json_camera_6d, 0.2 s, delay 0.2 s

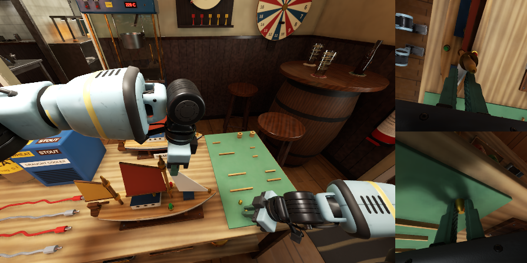R 182 296 523, -41 49 77, -58 52 -63, 13. L -66 105 397, -19 78 60, -13 -62 77, 11. Base. Head -8 39. Camera 586, 0 -77 -63
{"right": {"position": [0.182, 0.296, 0.523], "rotation": [0.707, 0.704, -0.068, -0.576, 0.518, -0.632], "gripper": 0.013}, "left": {"position": [-0.066, 0.105, 0.397], "rotation": [-0.973, -0.071, -0.222, -0.130, -0.625, 0.770], "gripper": 0.011}, "base": [0.000, 0.000, 0.000], "head": [-0.134, 0.686]}

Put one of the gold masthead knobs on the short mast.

{"right": {"position": [0.182, 0.289, 0.517], "rotation": [0.707, 0.703, -0.069, -0.577, 0.518, -0.632], "gripper": 0.000}, "left": {"position": [-0.064, 0.097, 0.391], "rotation": [-0.973, -0.071, -0.221, -0.130, -0.625, 0.770], "gripper": 0.015}, "base": [0.000, 0.000, 0.000], "head": [-0.133, 0.684]}
